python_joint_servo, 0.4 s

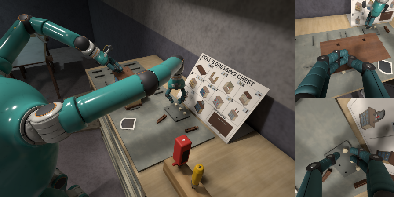R joints 121 60 -106 49 112 -78 69, 673 -376 63, 4 -7 -100, 52 -85 8, 23, tips 0 -21 145, 12 20 147, -12 20 147. L joints 141 54 -101 108 -103 38 -35, 577 -58 198, 52 -50 -69, -69 -72 0, 0, tips 0 3 143, 12 -1 145, -12 0 144. Torso joints 378. Base. Camera -87 -716 689, 66 46 -60, 57 -82 0
right.servo_j([2.103, 1.047, -1.848, 0.851, 1.957, -1.363, 1.211])
right.gripper.move(0.023)
right.move_thumb(0.000, -0.021, 0.145)
right.move_index(0.012, 0.020, 0.147)
right.move_middle(-0.012, 0.020, 0.147)
left.servo_j([2.469, 0.943, -1.767, 1.879, -1.804, 0.665, -0.617])
left.gripper.move(0.000)
left.move_thumb(0.000, 0.003, 0.143)
left.move_index(0.012, -0.001, 0.145)
left.move_middle(-0.012, 0.000, 0.144)
torso.move(0.378)
base.move(0.000, 0.000, 0.000)

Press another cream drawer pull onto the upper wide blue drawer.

right.servo_j([2.065, 1.039, -1.839, 0.856, 1.947, -1.328, 1.219])
right.gripper.move(0.024)
right.move_thumb(0.000, -0.021, 0.146)
left.servo_j([2.468, 0.942, -1.767, 1.879, -1.805, 0.665, -0.617])
left.move_thumb(0.000, -0.010, 0.136)
left.move_index(0.012, 0.010, 0.139)
left.move_middle(-0.012, 0.011, 0.139)
